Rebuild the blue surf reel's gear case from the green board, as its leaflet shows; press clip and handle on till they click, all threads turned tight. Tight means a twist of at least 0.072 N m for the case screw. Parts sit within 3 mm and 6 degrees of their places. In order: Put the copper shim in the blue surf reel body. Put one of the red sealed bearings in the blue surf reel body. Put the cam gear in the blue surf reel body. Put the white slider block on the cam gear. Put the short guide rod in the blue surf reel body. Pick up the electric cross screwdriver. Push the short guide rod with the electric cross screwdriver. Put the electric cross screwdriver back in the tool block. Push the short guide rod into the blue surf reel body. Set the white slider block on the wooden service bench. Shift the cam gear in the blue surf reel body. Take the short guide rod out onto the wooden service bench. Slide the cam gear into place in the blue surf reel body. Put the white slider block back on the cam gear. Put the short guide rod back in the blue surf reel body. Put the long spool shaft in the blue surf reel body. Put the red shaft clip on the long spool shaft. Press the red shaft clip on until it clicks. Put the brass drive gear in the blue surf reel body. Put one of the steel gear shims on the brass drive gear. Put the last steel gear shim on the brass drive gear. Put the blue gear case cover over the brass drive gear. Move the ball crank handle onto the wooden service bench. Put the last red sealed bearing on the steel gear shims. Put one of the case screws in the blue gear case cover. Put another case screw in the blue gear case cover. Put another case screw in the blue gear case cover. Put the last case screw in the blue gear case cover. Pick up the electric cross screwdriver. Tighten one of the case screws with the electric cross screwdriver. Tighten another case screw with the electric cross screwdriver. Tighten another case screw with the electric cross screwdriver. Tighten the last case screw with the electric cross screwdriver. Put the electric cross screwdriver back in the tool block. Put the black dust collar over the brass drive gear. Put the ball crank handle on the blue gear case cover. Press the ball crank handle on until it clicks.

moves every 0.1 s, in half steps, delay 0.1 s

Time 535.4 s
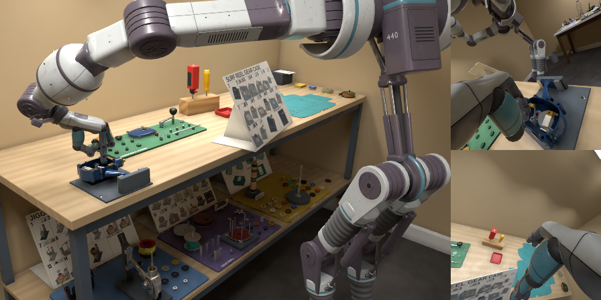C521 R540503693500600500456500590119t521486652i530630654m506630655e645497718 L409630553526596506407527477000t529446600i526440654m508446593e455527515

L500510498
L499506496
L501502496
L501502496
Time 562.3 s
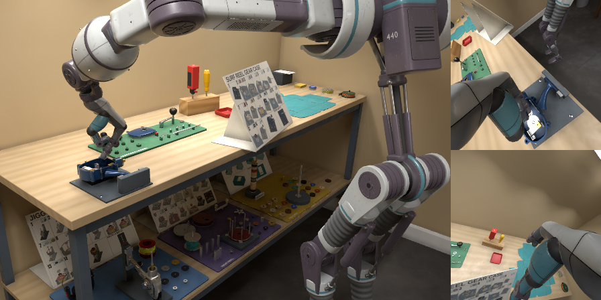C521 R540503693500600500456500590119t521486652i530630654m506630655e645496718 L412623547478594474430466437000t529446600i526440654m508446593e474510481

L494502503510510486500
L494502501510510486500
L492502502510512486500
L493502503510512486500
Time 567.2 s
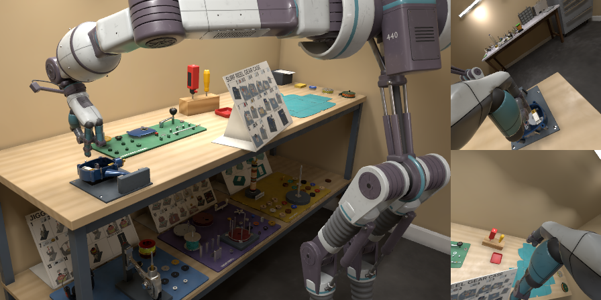C521 R540503693500600500456500590119t521486652i530630654m506630655e645497718 L402619541499600502422498562000t529446600i526440654m508446593e462519498

L500500498498504502500
hold
hold
hold
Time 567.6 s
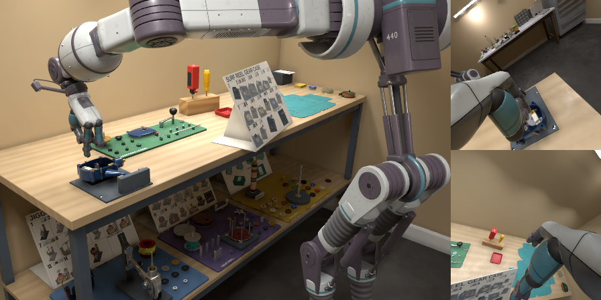C521 R540503693500600500456500590119t521486652i530630654m506630655e645497718 L402619541498600501423497564000t529446600i526440654m508446593e463519497

Lt500499502i499496501
Lt499502521i498484504
Lt496522547i496457505
Lt492550551i496445501
Lt494563531i498450496
Lt497546509
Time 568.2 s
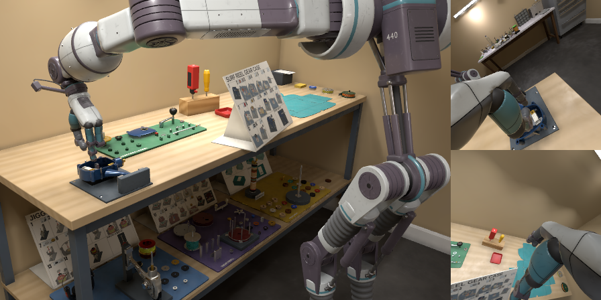C521 R540503693500600500456500590119t521486652i530630654m506630655e645497718 L402619541498600501423497564019t525464644i522403659m508446593e463519497

Lt499525498i500485496
Li500489497
Lt500504499
Lt500497501i500499500
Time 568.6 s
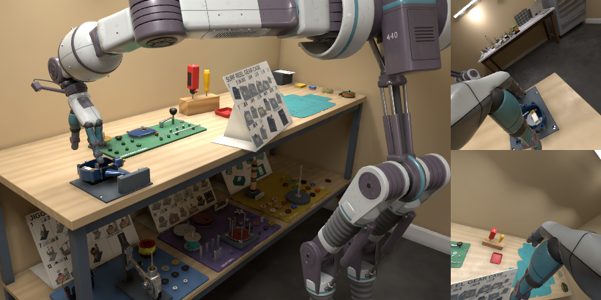C521 R540503693500600500456500590119t521486652i530630654m506630655e645497718 L402619541498600501423497564080t521512652i522378655m508446593e463519497

Lt500493501i500507501
Lt500490501i500511501
Lt500489500i500511500
Lt500489500i500510500
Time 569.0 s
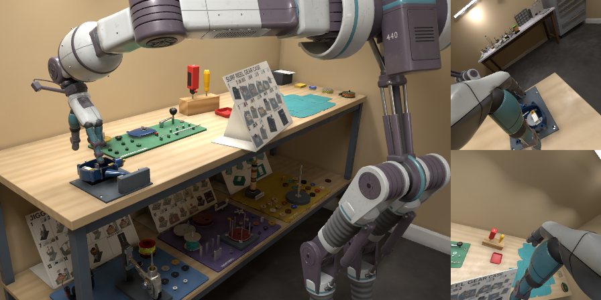C521 R540503693500600500456500590119t521486652i530630654m506630655e645497718 L402619541498600501423497564070t522504654i522383655m508446593e463519497

Lt500489500i500510500
Lt500489500i500510500
Lt500489500i500511500
Lt500490500i500511500
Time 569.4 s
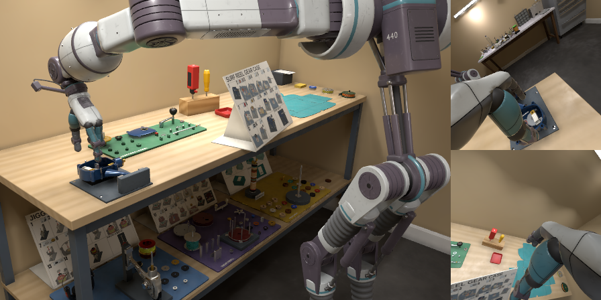C521 R540503693500600500456500590119t521486652i530630654m506630655e645497718 L402619541498600501423497564053t522493653i522394655m508446593e463519497

Lt500490500i500511500
Lt500490500i500511500
Lt500491500i501511500
Lt500491500i501511500
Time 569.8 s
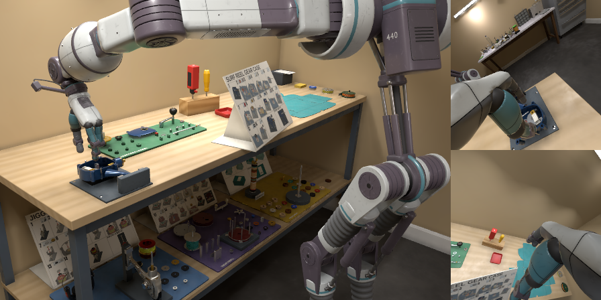C521 R540503693500600500456500590119t521486652i530630654m506630655e645497718 L402619541498600501423497564034t522480653i522407655m508446593e463519497

Lt500490500i501506500
Lt500490500i501506500
Lt500499499i500504499
Lt500500499i500501500
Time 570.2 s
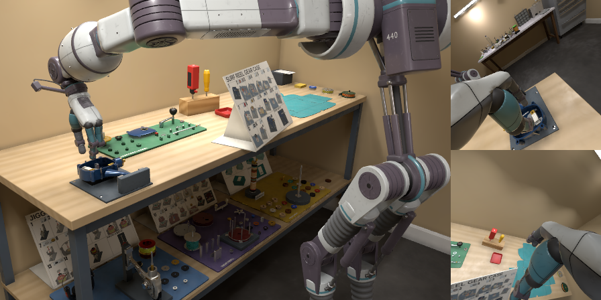C521 R540503693500600500456500590119t521486652i530630654m506630655e645497718 L402619541498600501423497564018t522469654i523417655m508446593e463519497

Lt500498500i500501500
Lt500499500
Lt500496500i500505499m500500498
Lt500499500i500501500m501500500
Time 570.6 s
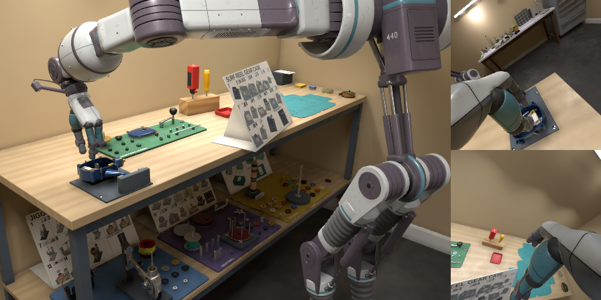C521 R540503693500600500456500590119t521486652i530630654m506630655e645497718 L402619541498600501423497564015t522467653i524419655m508446593e463519497

hold
Lt500497499i500503499m500500499
Lt500499500i500499500m500500501
Lt500499500i500501500
Lt500496500i500503500m500500498
Lt500494499i501506499m500501496
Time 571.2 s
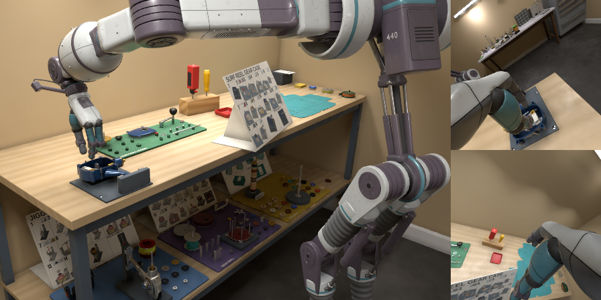C521 R540503693500600500456500590119t521486652i530630654m506630655e645497718 L402619541498600501423497564011t522465653i524421655m509446593e463519497

Lt499500500i500498500m500500501
L500508500i499495501
L500518498m500500503
L500518498m500500501
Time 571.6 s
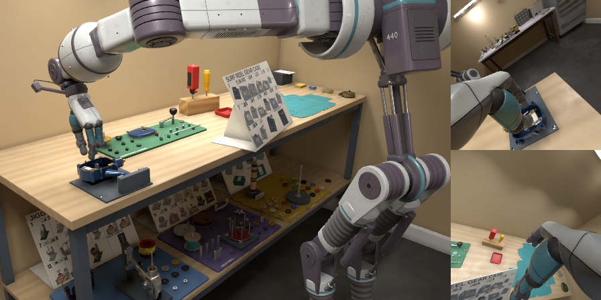C521 R540503693500600500456500590119t521486652i530630654m506630655e645497718 L402620541498600501423497564010t521463653i523421655m509446593e463519497

L500510500
hold
hold
hold
L498512502502496500500
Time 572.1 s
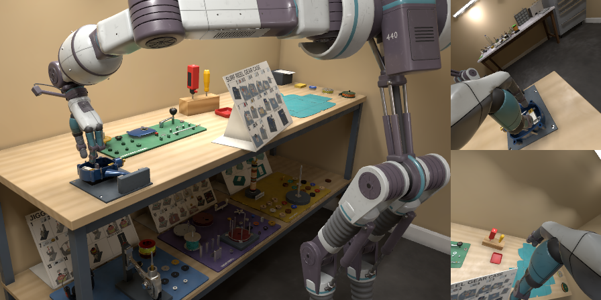C521 R540503693500600500456500590119t521486652i530630654m506630655e645497718 L402622541498600501423497564011t521464653i523420655m509446593e462520498

L497522505502492500500
L499524504
L500520502
L500512498
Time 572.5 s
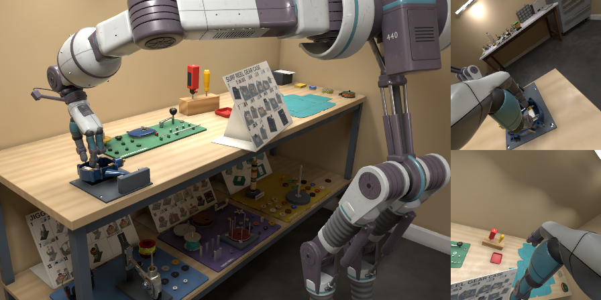C521 R540503693500600500456500590119t521486652i530630654m506630655e645497718 L402626542498600502421497561011t521464653i523420655m509446593e461520500

L500506498
hold
Lt501500501
Lt501500501
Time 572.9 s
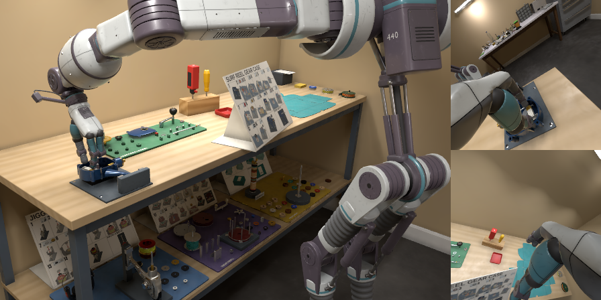C521 R540503693499600500456500590119t521486652i530630654m506630655e645497718 L402627542497600502421496561011t521464653i523420655m509446593e461520501

hold
hold
L500508500
L498510500
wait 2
L500510498t501502501
hold
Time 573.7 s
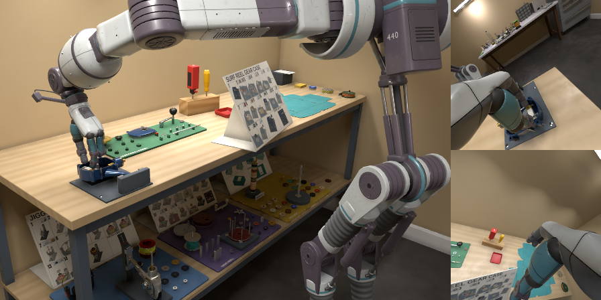C521 R540503693499600500456500590119t521486652i530630654m506630655e645497718 L402627542497600502421496561010t521463653i523420655m509446593e461520500

Lt501502500
hold
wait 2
L500500498
L500492498t500500501i500502500
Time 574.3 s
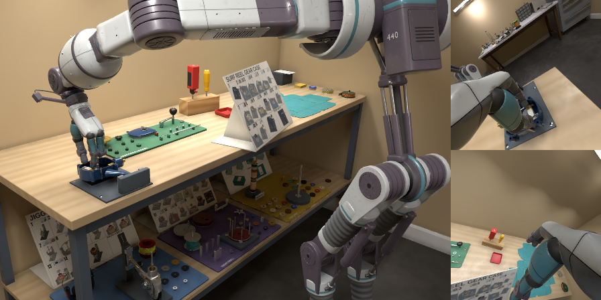C521 R540503693499600500456500590119t521486652i530630654m506630655e645497718 L402627542497600503421496561011t522464653i523420655m509446593e461520500

L500492500t500498500i501503499m500500499
Lt500494499i501507499m500500497
L502502500t499498500i500501500m500499500
L500504500i499498500
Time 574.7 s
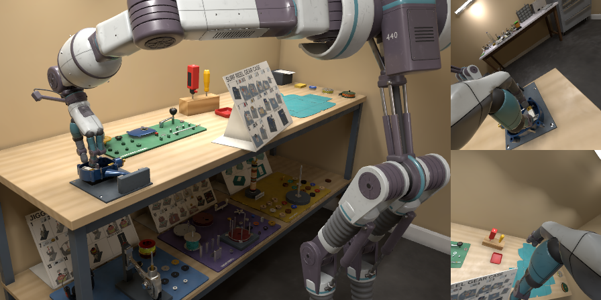C521 R540503693500600500456500590119t521486652i530630654m506630655e645497718 L402626542498600502421497561006t522462653i524424654m509446591e461520500

hold
hold
hold
hold
L500502500
